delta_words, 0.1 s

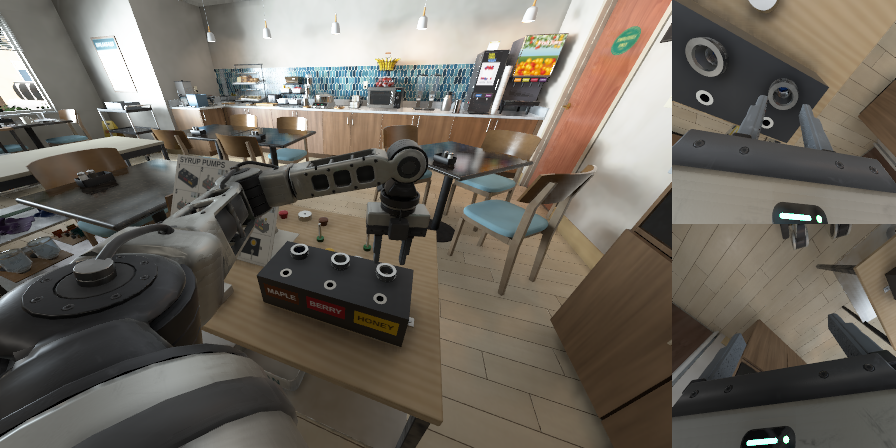R 373 32 -98, 0 100 0, -67 0 74, 110. L 115 321 370, 0 100 -1, 100 0 -9, 44. Base. Head 48 32. Camera 477, 0 54 84, 100 0 0

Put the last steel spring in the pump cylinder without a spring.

R left 1 near 1 tipaway 0 L up 1 near 1 tipaway 0 B489500475 E499500
